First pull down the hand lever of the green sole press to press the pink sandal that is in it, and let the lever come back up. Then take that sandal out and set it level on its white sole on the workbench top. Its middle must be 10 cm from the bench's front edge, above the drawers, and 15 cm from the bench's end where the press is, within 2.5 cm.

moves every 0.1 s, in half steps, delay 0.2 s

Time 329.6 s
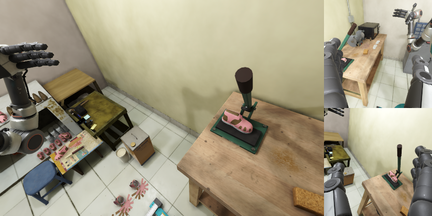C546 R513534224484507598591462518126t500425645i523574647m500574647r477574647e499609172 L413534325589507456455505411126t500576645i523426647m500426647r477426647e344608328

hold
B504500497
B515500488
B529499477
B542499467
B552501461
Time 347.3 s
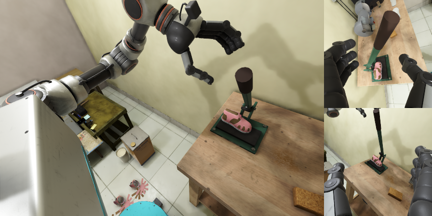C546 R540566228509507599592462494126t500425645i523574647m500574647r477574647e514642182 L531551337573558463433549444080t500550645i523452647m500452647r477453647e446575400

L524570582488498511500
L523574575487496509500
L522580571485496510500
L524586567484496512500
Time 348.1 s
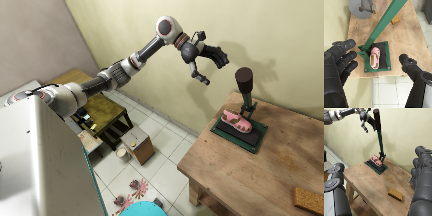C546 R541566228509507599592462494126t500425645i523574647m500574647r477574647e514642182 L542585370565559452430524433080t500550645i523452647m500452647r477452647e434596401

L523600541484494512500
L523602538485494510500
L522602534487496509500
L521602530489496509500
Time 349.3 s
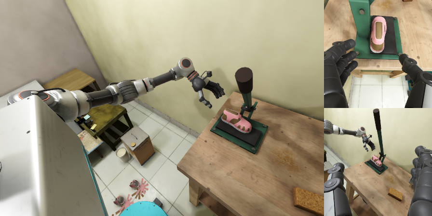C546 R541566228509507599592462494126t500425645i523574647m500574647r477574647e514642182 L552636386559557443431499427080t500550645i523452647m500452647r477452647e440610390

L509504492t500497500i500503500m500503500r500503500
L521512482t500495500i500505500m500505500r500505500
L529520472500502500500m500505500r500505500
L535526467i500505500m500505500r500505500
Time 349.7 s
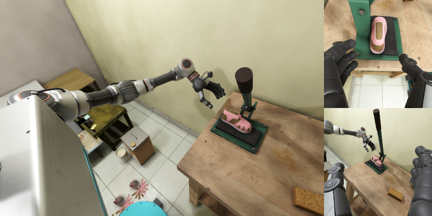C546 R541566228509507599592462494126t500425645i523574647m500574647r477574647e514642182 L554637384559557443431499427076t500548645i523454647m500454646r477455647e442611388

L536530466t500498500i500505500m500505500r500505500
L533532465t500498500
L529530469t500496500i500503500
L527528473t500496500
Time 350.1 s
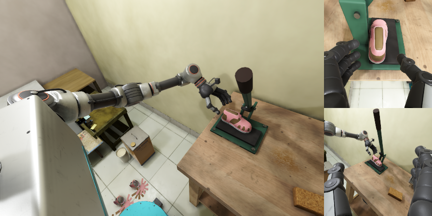C546 R541566228509507599592462494126t500425645i523574647m500574647r477574647e514642182 L562643377559557443431499428067t500545645i523459647m500460646r477460647e449611383

L523522477i500502500m500503500r500503500
L518518481i500501500m500501500r500501500
L514514485r500499500e518508479
L511510488r500499500e516508478
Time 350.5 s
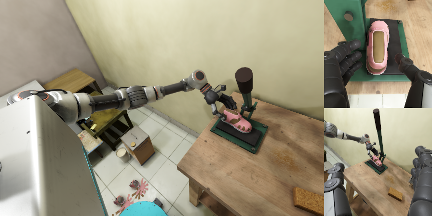C546 R541566228509507599592462494126t500425645i523574647m500574647r477574647e514642182 L567649372559557443431499428062t500542645i523461647m500462647r477462647e454612378

L506508495e506504489
L503502497
hold
hold
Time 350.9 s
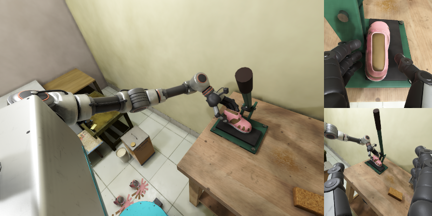C546 R541566228509507599592462494126t500425645i523574647m500574647r477574647e514642182 L568650370559557443431499428062t500541645i523461647m500462647r477461647e456613375

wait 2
Lt500495500i500505500m500505500r500505500
hold
Lt500495500i500505500m500505500r500505500
Lt500495500i500505500m500505500r500505500
Lt500495500i500505500m500505500r500505500
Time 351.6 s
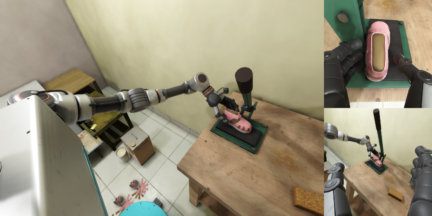C546 R541566228509507599592462494126t500425645i523574647m500574647r477574647e514642182 L568650370559557443431499428055t500538645i523465647m500465647r477465647e456613375

Lt500495500i500505500m500505500r500505500
Lt500494500i500505500m500505500r500505500
Lt500494500i500506500m500505500r500505500
Lt500494500i500506500m500505500r500505500
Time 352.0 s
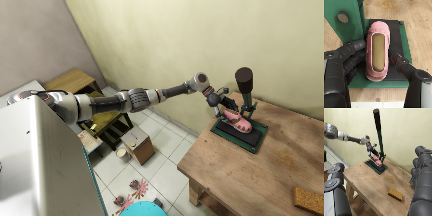C546 R541566228509507599592462494126t500425645i523574647m500574647r477574647e514642182 L568650370559557443431499428045t500533645i523470647m500471647r477470647e456613375

Lt500494500i500506500m500499500r500502500
Lt500499500i500506500m500499500r500500499
L500500500i500506500
Lt500493498i500503499m500504499r500504499
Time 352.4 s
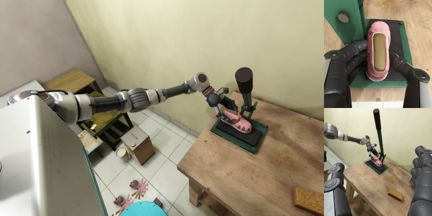C546 R541566228509507599592462494126t500425645i523574647m500574647r477574647e514642182 L568650370559557443431499428039t500529646i523477647m500472647r477473647e456613375

Lt500482494i500507497m500509498r500509498
Lt500474490i500511495m500513496r500513497
Lt500474490i500513496m500514497r500513497
L499496498i500513496r500514497
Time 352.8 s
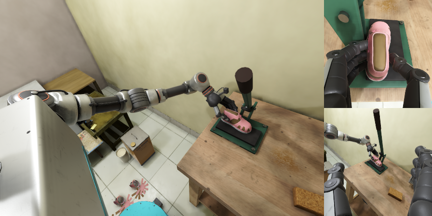C546 R541566228509507599592462494126t500425645i523574647m500574647r477574647e514642182 L568650370559557443431499428037t500527645i523478647m500473647r477474646e456613375

L497486497
L492478491m500514496r500514496
L486476483
L480480480
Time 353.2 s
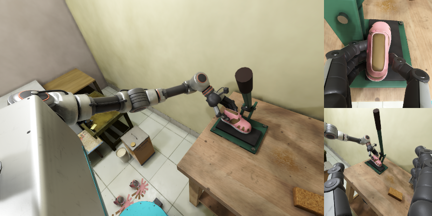C546 R541566228509507599592462494126t500425645i523574647m500574647r477574647e514642182 L568648370559558443431499428036t500526645i523478647m500473647r477474647e454614376

L481488482
L488494486
L495496494500502500500
hold
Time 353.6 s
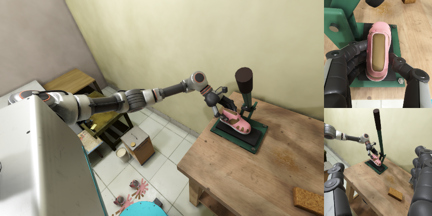C546 R541566228509507599592462494126t500425645i523574647m500574647r477574647e514642182 L564645366559558443431499428036t500527645i523478647m500473647r477474647e450617378

hold
L500500500499500498500
hold
hold
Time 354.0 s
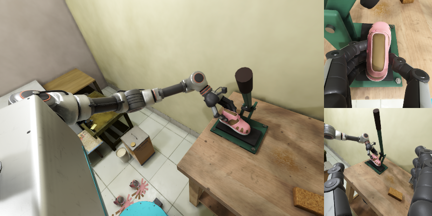C546 R541566228509507599592462494126t500425645i523574647m500574647r477574647e514642182 L564645365558558443430499428036t500526645i523478647m500473647r477474647e450616378

L491496487
L481494472
L472494458
L464492447
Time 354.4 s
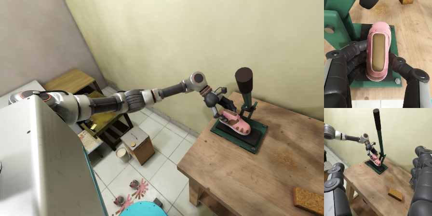C546 R541566228509507599592462494126t500425645i523574647m500574647r477574647e514642182 L563644363559557443430499428036t500526645i523478647m500473647r477474647e447618379

L458492433
L451492423e455534497
L449494420
L450496422
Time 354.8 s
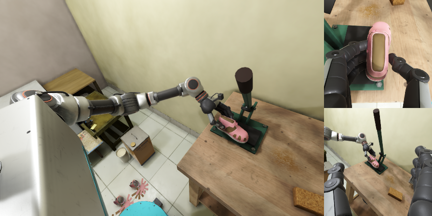C546 R541566228509507599592462494126t500425645i523574647m500574647r477574647e514642182 L554643350559558443431500428036t500526645i523478647m500473647r477474647e437625379

L453500425
L456502432
L460506436
L464514444
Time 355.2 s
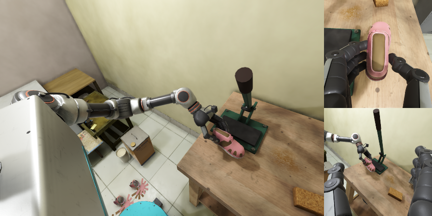C546 R541566228509507599592462494126t500425645i523574647m500574647r477574647e514642181 L544642333559557443431500428036t500526645i523478647m500473647r477474647e429630379

L470522454
L477528464e480522480
L485534476
L491536487
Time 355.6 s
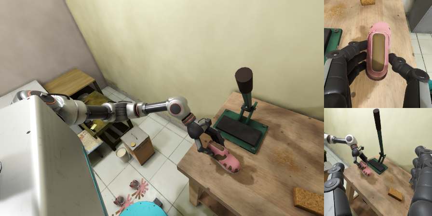C546 R541566228509507599592462494126t500425645i523574647m500574647r477574647e514642182 L536646321559557443431500428036t500526645i523478647m500473647r477474647e424634376

L495534494t500476492r500515496
L499528498
L500520500
L500512500
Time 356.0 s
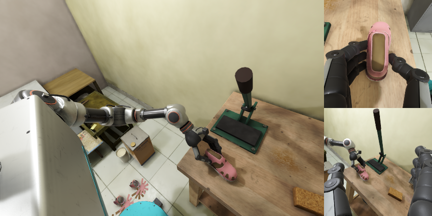C546 R541566228509507599592462494126t500425645i523574647m500574647r477574647e514642182 L535654318559557443430499428036t500527645i523478647m500473647r477474647e422637373

L500506500
hold
hold
Lt500488497i500507498m500507498r500508498
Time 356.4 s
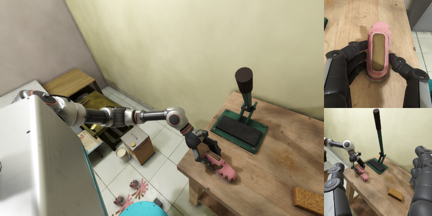C546 R541566228509507599592462494126t500425645i523574647m500574647r477574647e514642182 L535656318559557443430500428036t500527645i523478647m500473647r477474647e421637373

Lt500499500i500500501m500500501r500501500
Lt500501500i500499500m500499500r500499500
Lt500501500i500498500m500498500r500498500
Lt500501499i500498499m500498499r500497500
Lt500502500i500497500m500497500r500497500
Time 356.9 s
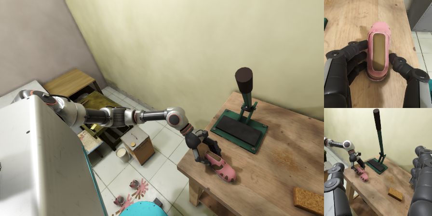C546 R541566228509507599592462494126t500425645i523574647m500574647r477574647e514642182 L535656318559557443430500428040t500529645i523476647m500471647r477473647e421637373

Lt500508500i500489500m500492500r500491500
Lt500513500i500484500m500488500r500487500
Lt500517500i500481500m500484500r500484500
Lm500490500r500489500
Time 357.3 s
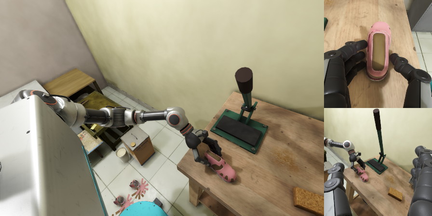C546 R541566228509507599592462494126t500425645i523574647m500574647r477574647e514642182 L535656318559557443430499428053t500535645i523467647m500464647r477465647e421637373

Lt500508500
hold
L495496504
L486486512
